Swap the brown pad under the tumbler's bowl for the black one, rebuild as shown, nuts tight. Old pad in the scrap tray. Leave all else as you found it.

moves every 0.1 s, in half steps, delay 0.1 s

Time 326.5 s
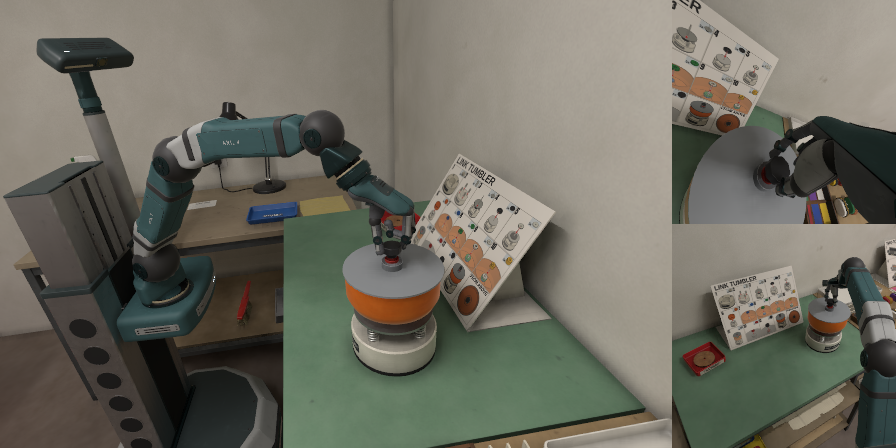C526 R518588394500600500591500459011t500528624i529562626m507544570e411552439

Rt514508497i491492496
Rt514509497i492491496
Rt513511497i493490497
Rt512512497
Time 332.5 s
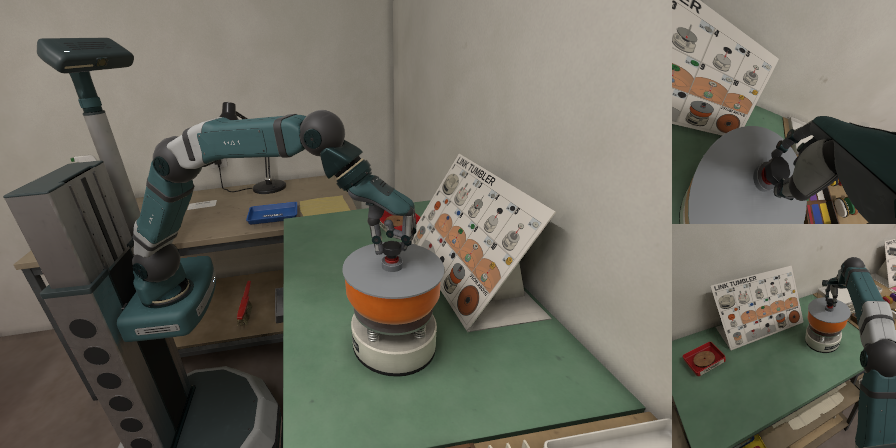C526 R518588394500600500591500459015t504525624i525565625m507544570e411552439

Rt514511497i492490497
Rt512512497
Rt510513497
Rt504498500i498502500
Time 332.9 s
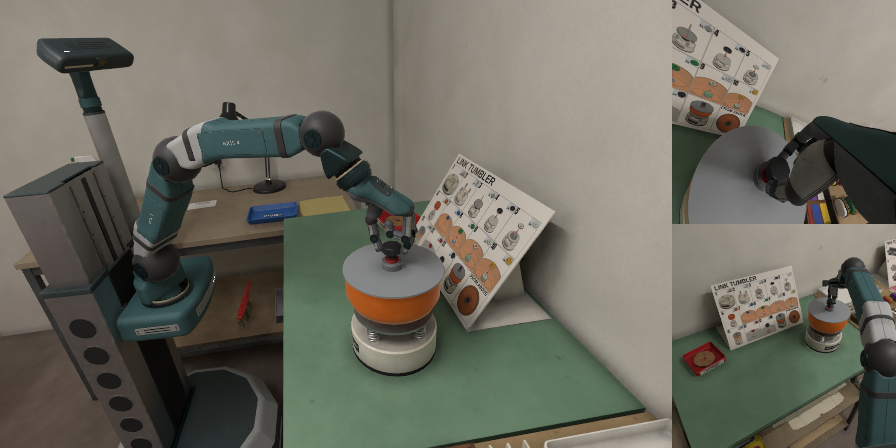C526 R518588394500600500591500459018t515523624i515568625m507544570e411552439

Rt503496500i499504500
Rt499496500i500504500
Rt492498500i508502500
Rt484503500i515497500
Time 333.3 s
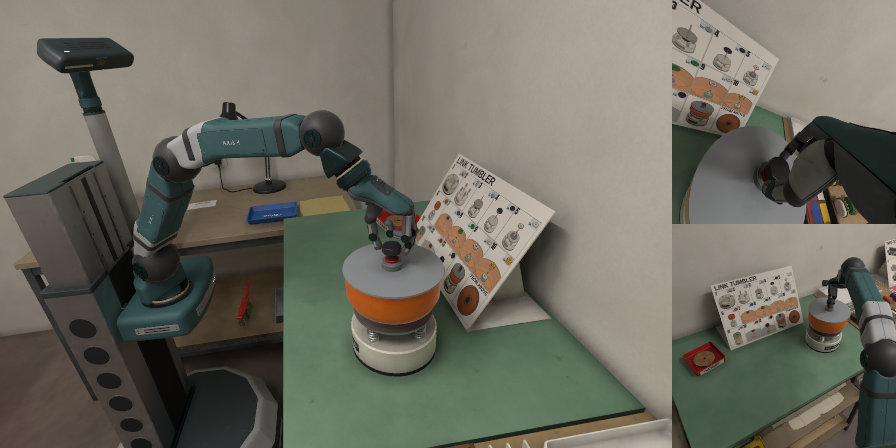C526 R518588394500600500591500459024t514519624i516572625m507544570e411552439

Rt481508500i518492500
Rt486510500i512491500
Rt496511500i503490499
Rt506512500i496489498
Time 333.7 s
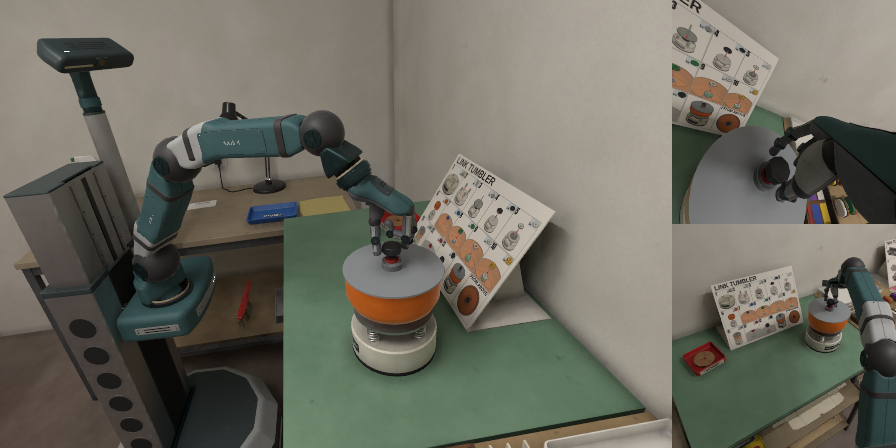C526 R518588394500600500591500459011t496528625i533563625m507544570e411552439

Rt510513499i493488497
Rt511507500i494491498
Ri494492497
Rt512506499i493492497
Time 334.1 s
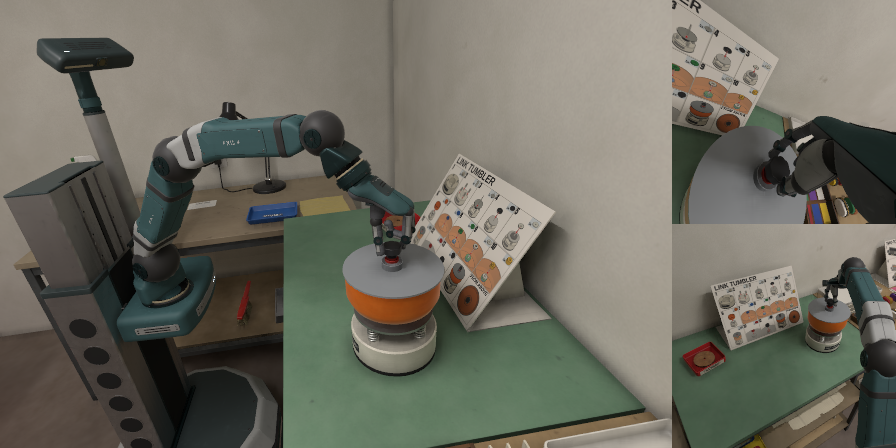C526 R518588394500600500591500459008t499530625i531561626m507544570e411552439

Rt513507498i492493496
Rt514507498i491493497
Rt515509498i491492497
Rt514510497i492491497
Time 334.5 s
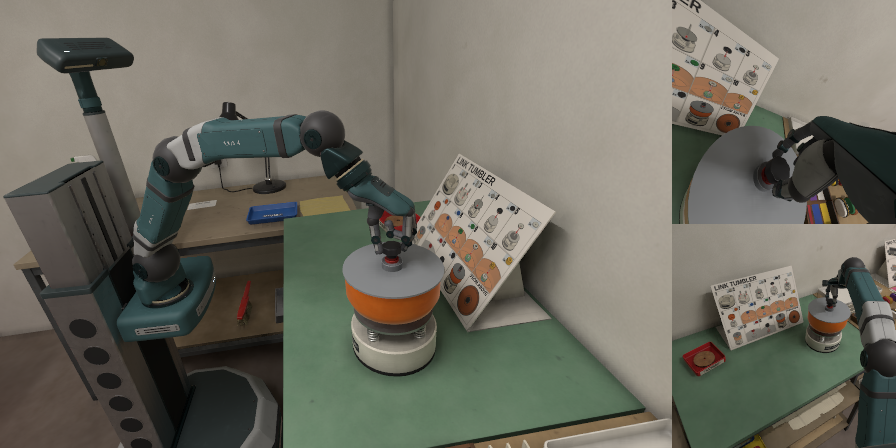C526 R518588394500600500591500459016t506524624i523566626m507544570e411552439

Rt513512497i494490497
Ri496489497
Rt505500500i496501500
Rt503497500i498504500
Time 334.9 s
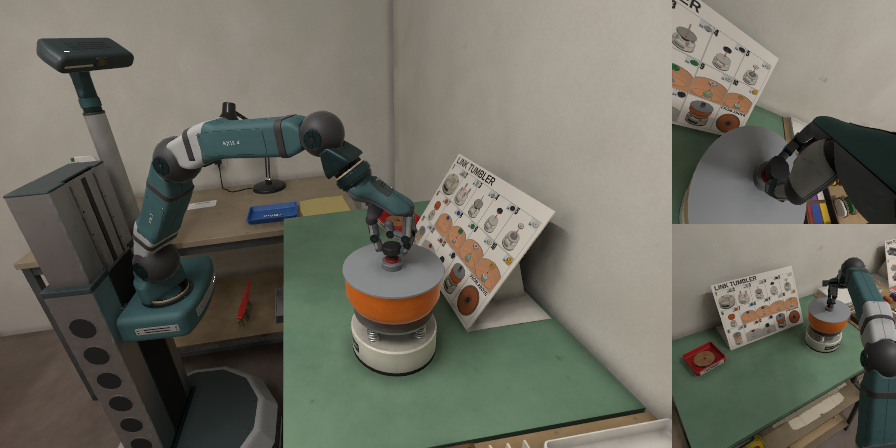C526 R518588394500600500591500459019t515522625i515568626m507544570e411552439

Rt502496500i499505500
Rt496497499i505503499
Rt487501500i512499500
Rt481506500i518494500
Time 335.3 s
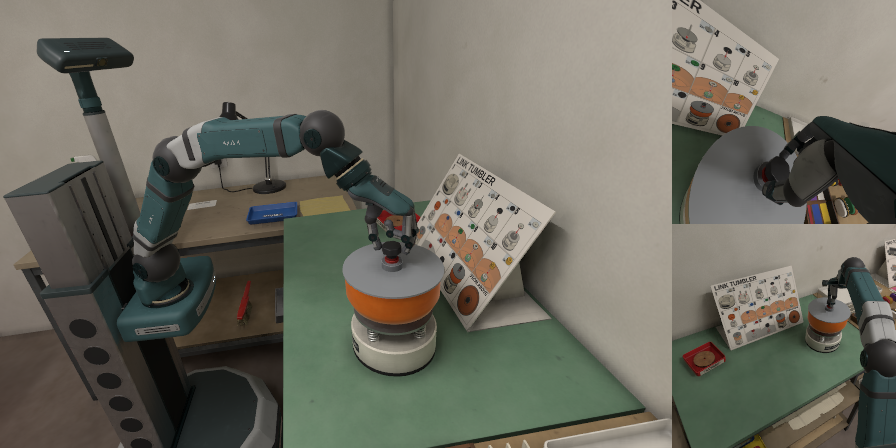C526 R518588394500600500591500459024t511519624i520572625m507544570e411552439

Rt483509500i515491500
Rt492510499i507490499
Rt502512499i498489498
Rt509513499i494488497
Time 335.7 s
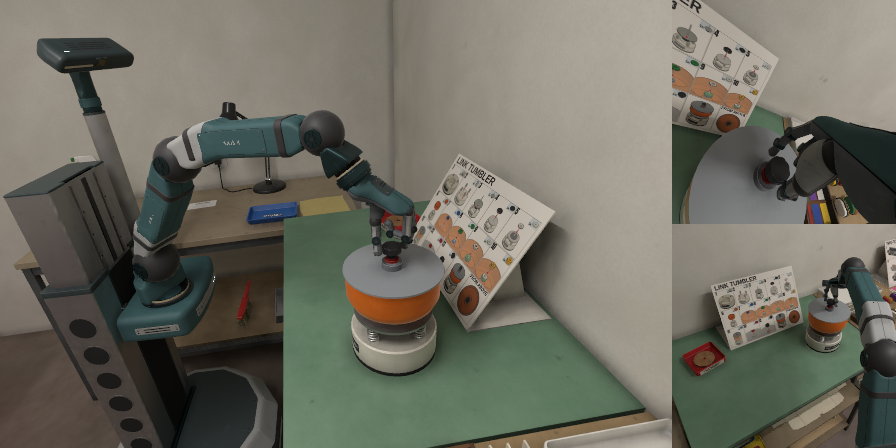C526 R518588394500600500591500459008t497530624i533561625m507544570e411552439

Rt511508500i494491498
Ri494492498
Rt510506500i493492498
Rt511506499i492493497
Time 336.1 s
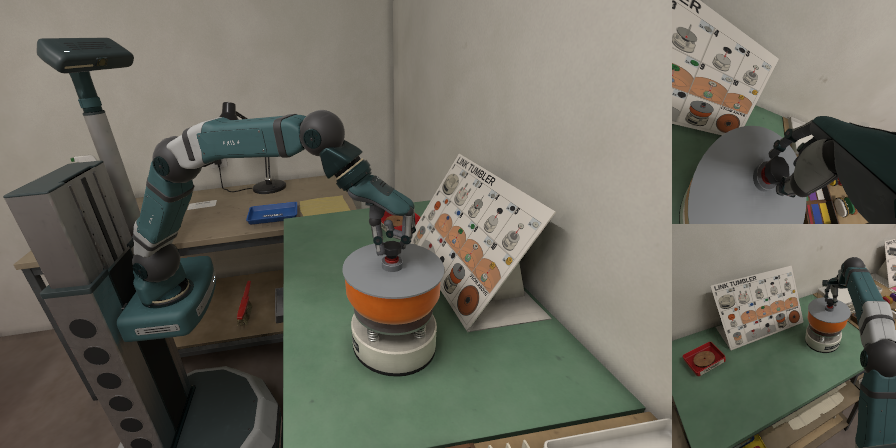C526 R518588394500600500591500459008t500530624i531561625m507544570e411552439

Rt513506498i492493496
Rt514508497i491492496
Rt514509498i491491497
Rt513511497i492490497
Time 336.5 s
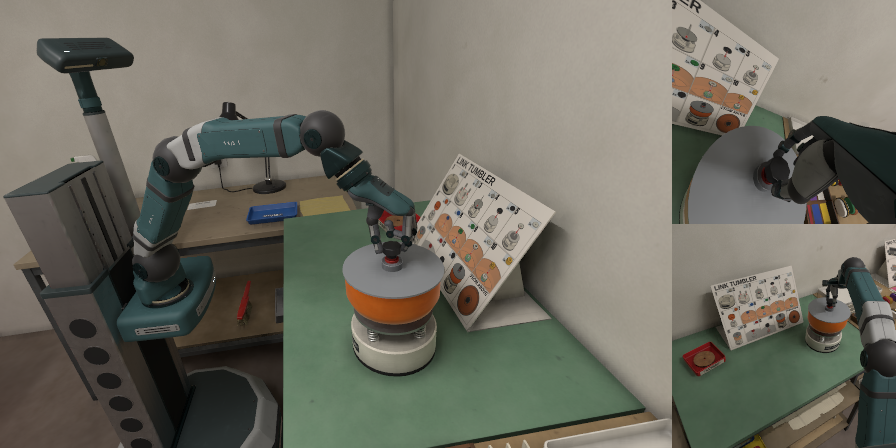C526 R518588394500600500591500459016t507524624i521566625m507544570e411552439

Rt512512497
Rt506512497i498489497
Rt504507498i500494498
Rt503499500i500502500
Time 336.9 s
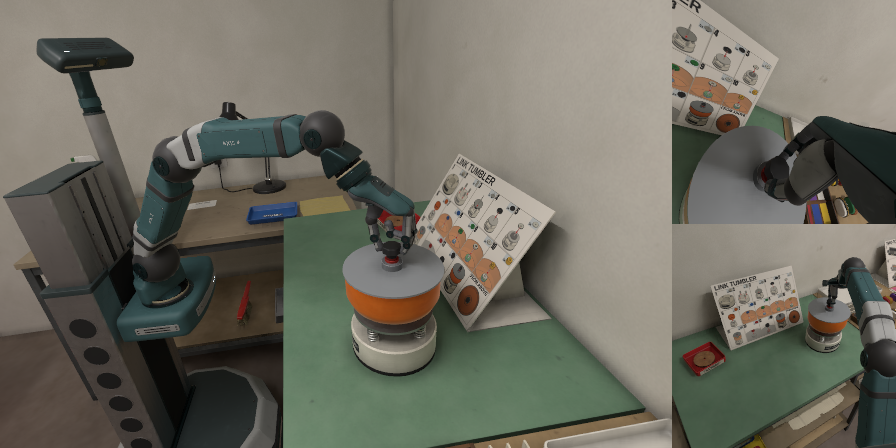C526 R518588394500600500591500459019t514523624i515568625m507544570e411552439

Rt503496500i499505500
hold
Rt500497500
Ri501501500
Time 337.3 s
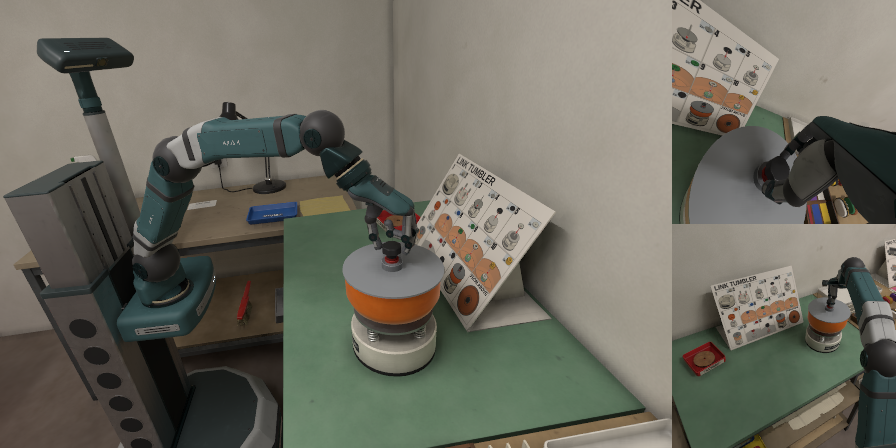C526 R518588394500600500591500459025t517519624i514573625m507544570e411552439

Rt498499500
Rt500501500i500501500
Rt499501500i500501500m500499503
Rm499499504
Rt499502500i500498500
Rt499505500i500495500m500500502
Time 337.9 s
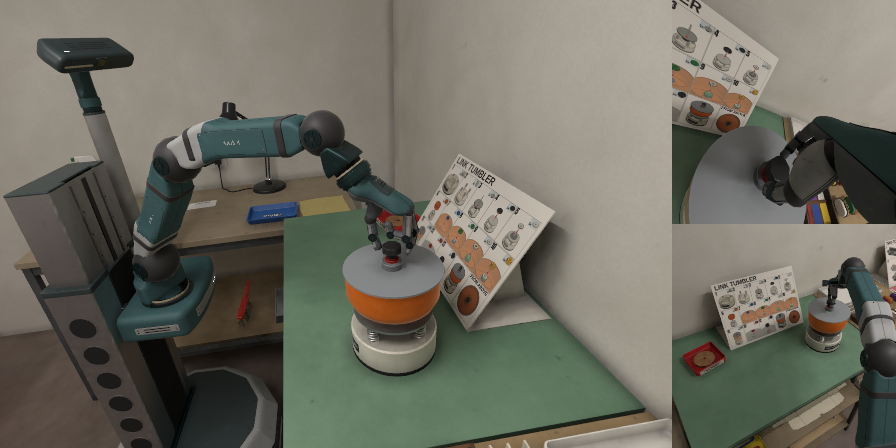C526 R518588394500600500591500459024t515520624i515573625m506543573e411552439

Rt500505500
Rt500504500i500495500
Rt500499500i500495500
Rt501504499i501496499
Rt501509498i502492498m500500497
Rt501514497i502488497
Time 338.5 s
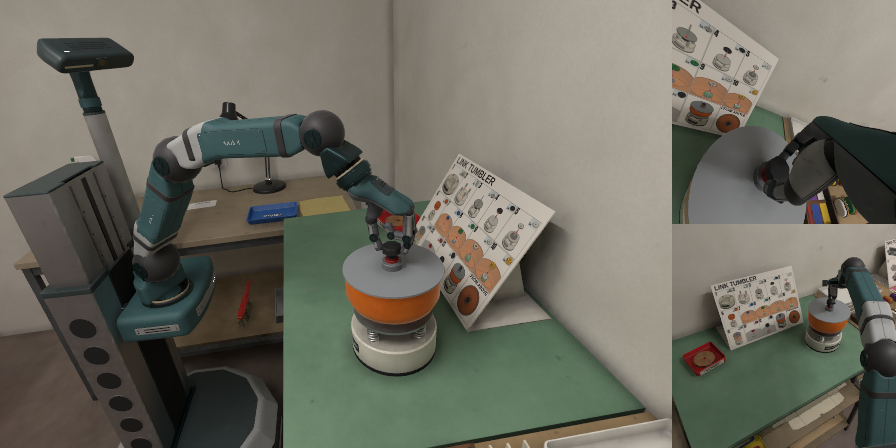C526 R518588394500600500591500459019t515522624i515568625m507543574e411552439

Rm500500497
Ri501488497m500500497
Rt501513498i501488497m500500497
Rm500500497
Rt501513497m500500497
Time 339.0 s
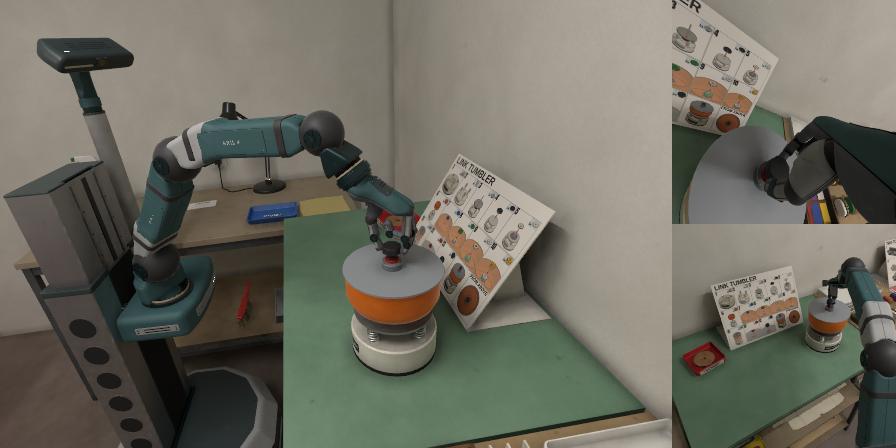C526 R518588394500600500591500459018t515523624i515568625m507543569e411552439

hold
Rm500500497
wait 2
Rm500501498
hold
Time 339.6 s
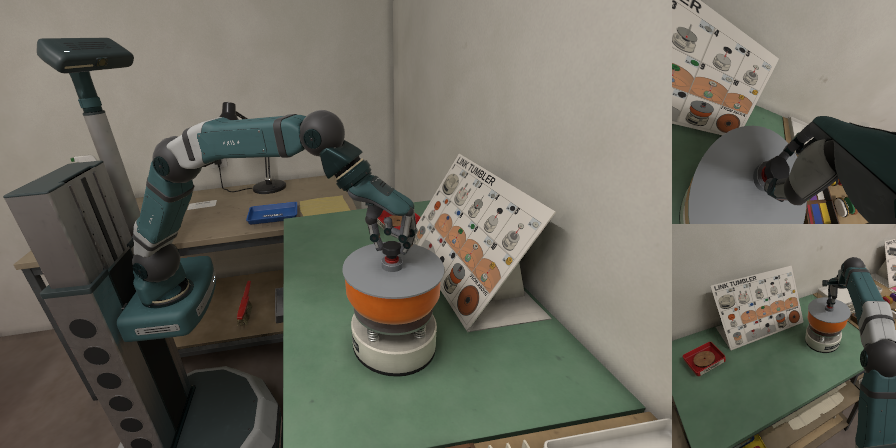C526 R518588394500600500591500459018t515523624i515568625m507544563e411552439

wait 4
Rt501511498i502490498m500500501
Rt500498500i500502500m500500502
Rt499495500i501505500m500500503
Rt494496500i506504500m500500503
Rt487501500i513499500
Rt482507500i516493500m500500502
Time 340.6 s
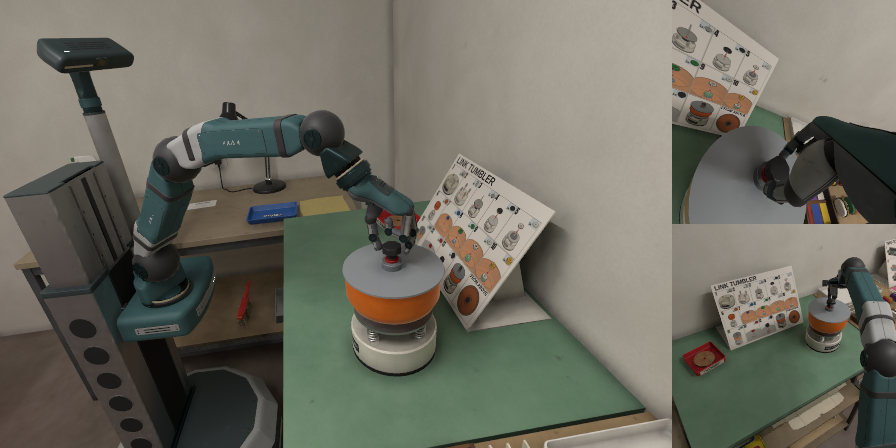C526 R518588394500600500591500459024t512519624i519572625m507544567e411552439

Rt484509500i513492500
Rt494510500i505491499m500500502
Rt505513500i497488498
Rt511515499i492485496
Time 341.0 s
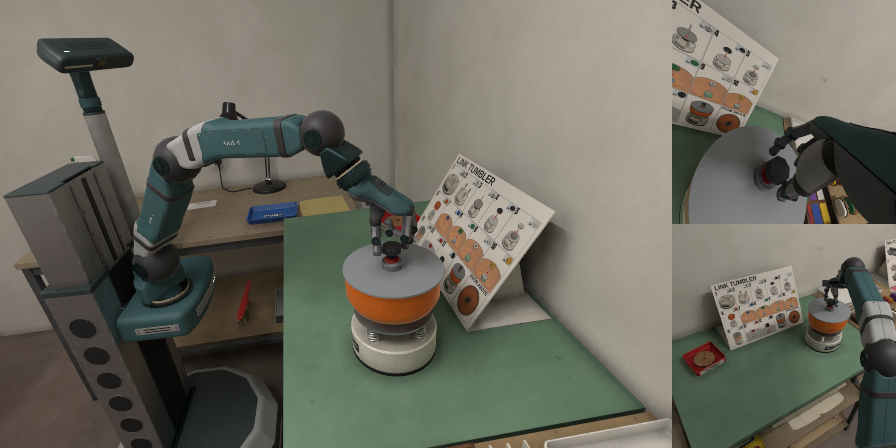C526 R518588394500600500591500459010t496529624i533563625m507544569e411552439

Rt513509500i493489497
Ri493490497m500500501
Rt513508499i493491496
Rt513509498i492491496
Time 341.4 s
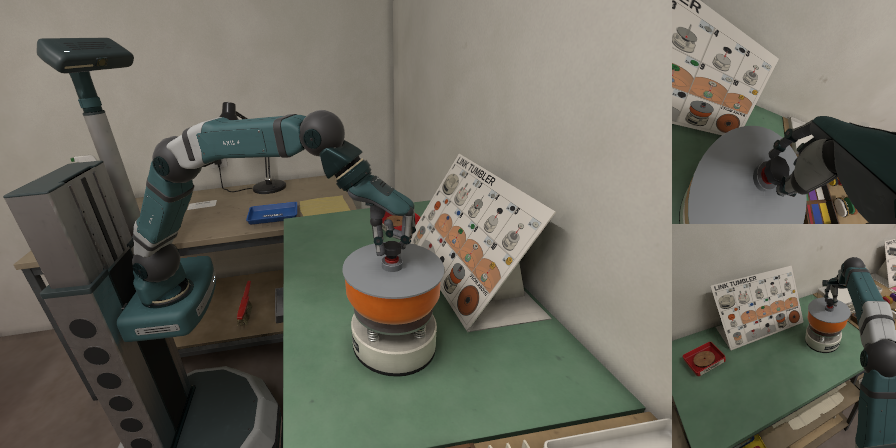C526 R518588394500600500591500459008t499530625i531561625m507544570e411552439

Rt514510498i491491496
Rt515511497i491490496
Rt515512497i492489496
Rt514514496i494488496
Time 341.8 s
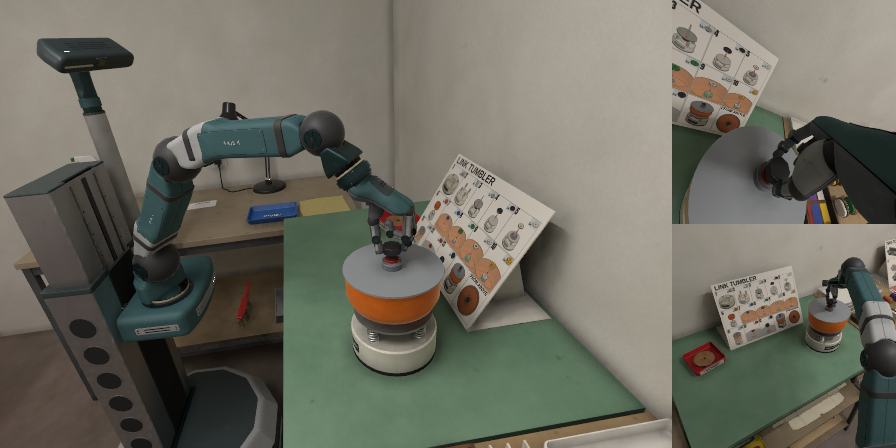C526 R518588394500600500591500459015t506525625i522566626m507544570e411552439

Rt512515496i496487496
Rt505500499i496501500
Rt503497499i498504500
Rt502496500i500505500
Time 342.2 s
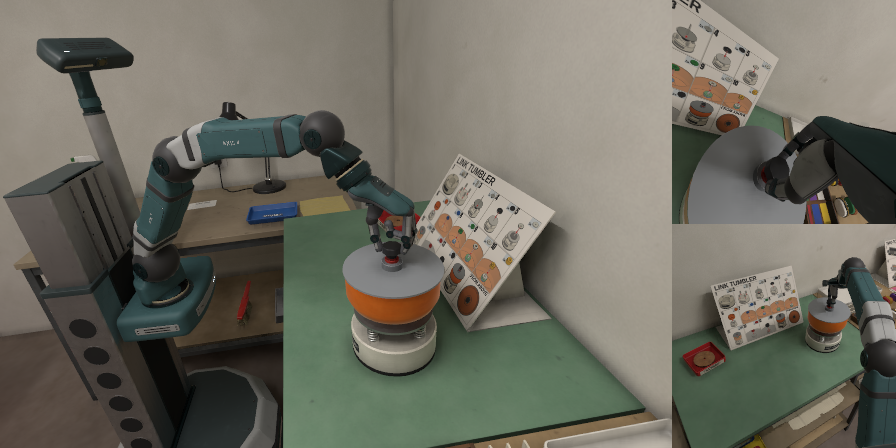C526 R518588394500600500591500459020t514522624i515568625m507544570e411552439

Rt498497500i504503500
Rt489500500i510500500
Rt483505500i516495500
Rt483509500i516492500
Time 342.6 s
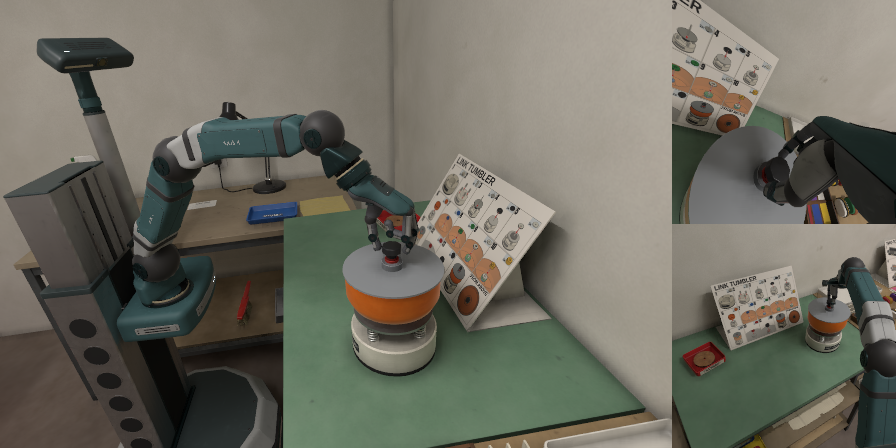C526 R518588394500600500591500459024t509520624i522571626m507544570e411552439

Rt491510500i509491500
Rt501512500i500489499
Rt509514499i493486497
Rt511514499i492486496
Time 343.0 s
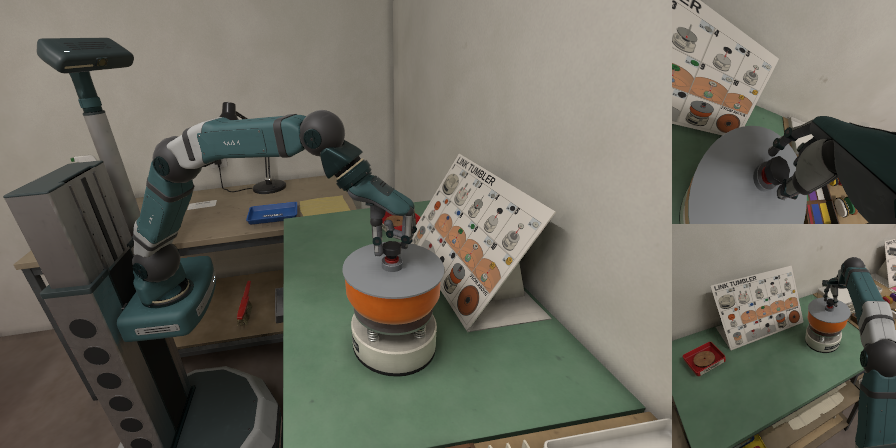C526 R518588394500600500591500459008t497530625i533560625m507544570e411552439

Rt512509500i493490497
Rt513508499i493491496
Rt514508499i492491496
Rt514509498i491491496
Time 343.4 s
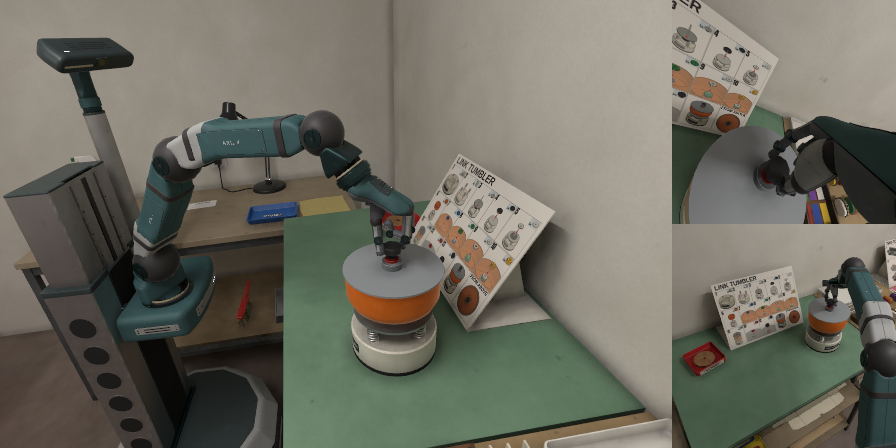C526 R518588394500600500591500459009t500529625i531561625m507544570e411552439

Rt514510497i491490495
Rt514512496i491489495
Rt514513496i493488495
Rt512515496i494487496
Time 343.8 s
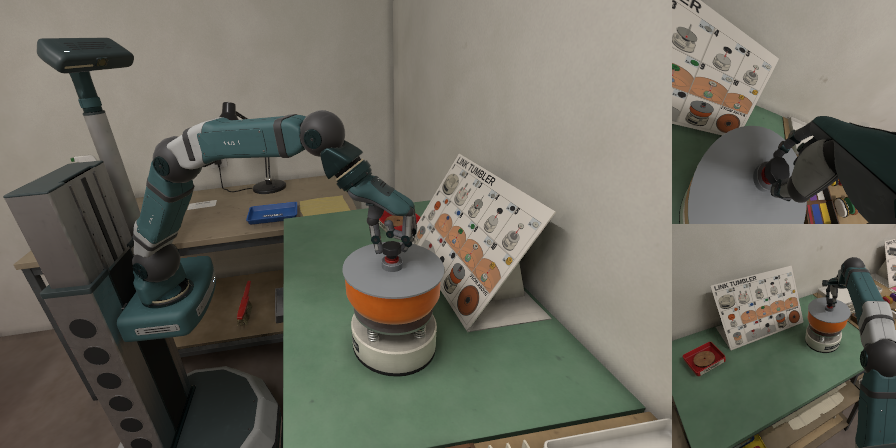C526 R518588394500600500591500459016t508524624i521566625m507544570e411552439

Rt510515496i497487496
Rt503499500i497503500
Rt501496500i499505500
Rt499496500i501505500
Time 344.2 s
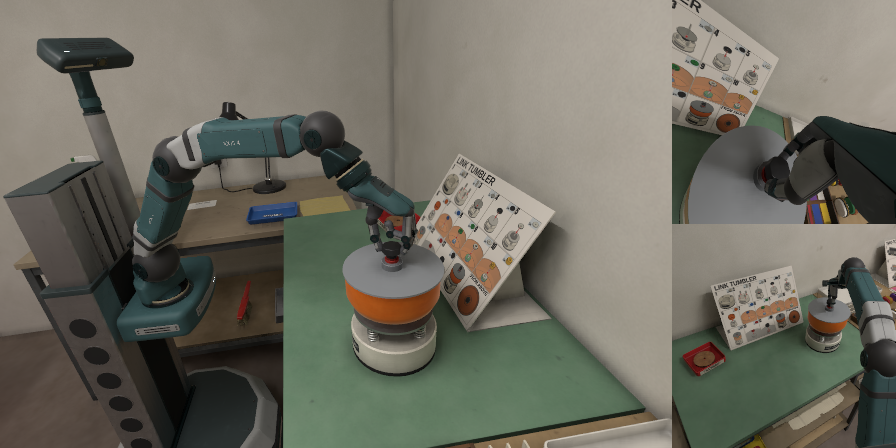C526 R518588394500600500591500459020t514522624i515569625m507544570e411552439

Rt493498500i507502500
Rt486503500i514497500
Rt482508500i517492500
Rt487510500i512491500
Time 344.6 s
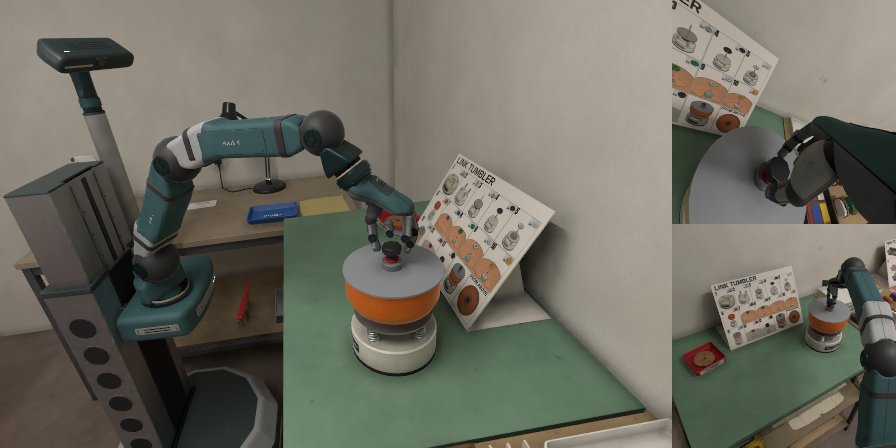C526 R518588394500600500591500459022t505521625i525571625m507544570e411552439

Rt497511499i504490499
Rt507513499i496488498
Rt511514498i492486496
Rt513509500i493490497
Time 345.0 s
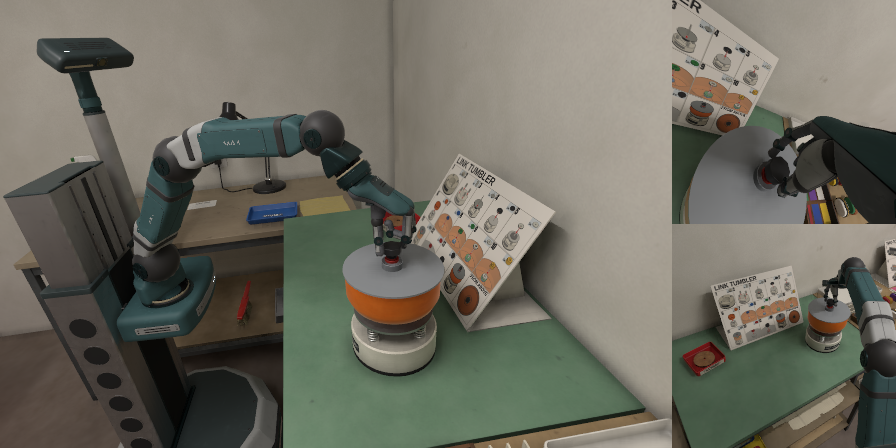C526 R518588394500600500591500459006t497531624i532560625m507544570e411552439

Ri493490497
Rt513508499i492491496
Rt514509498i492491496
Rt515510497i492491495
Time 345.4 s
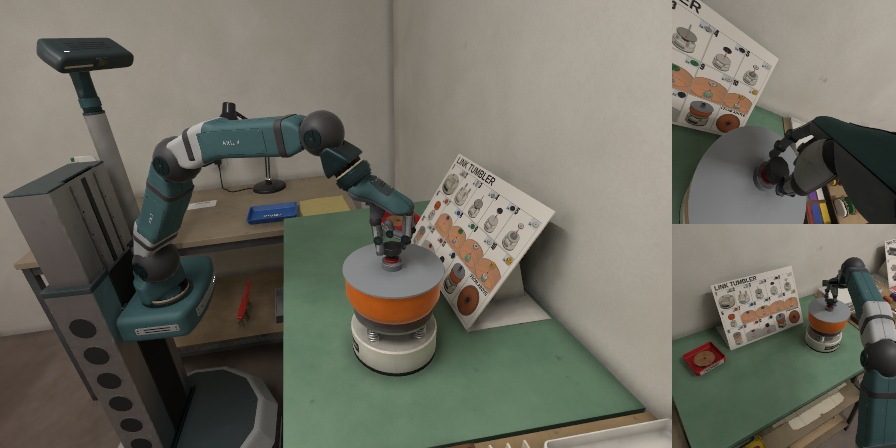C526 R518588394500600500591500459010t500529625i529562625m507544570e411552439

Rt515511497i492490496
Rt514512497i492489496
Rt513514496i493488496
Rt512515496
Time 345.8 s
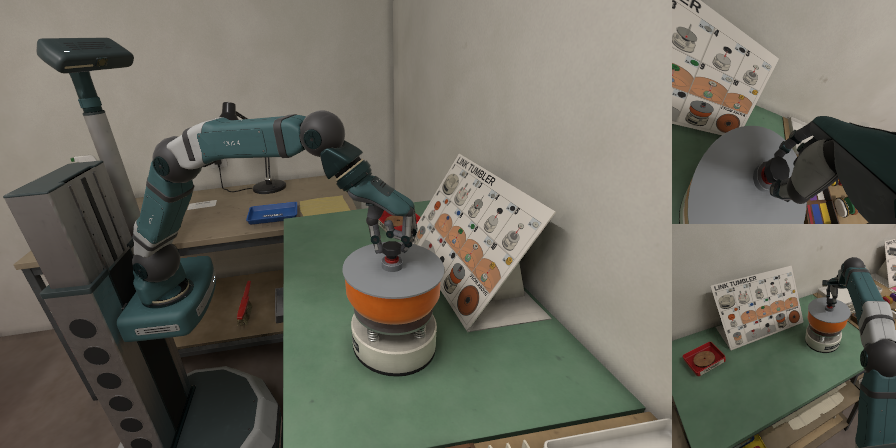C526 R518588394500600500591500459017t509524625i520567625m507544570e411552439

Rt505500500i497502500
Rt503497499i499504500
Rt501496499i500505500
Rt496497500i504503500
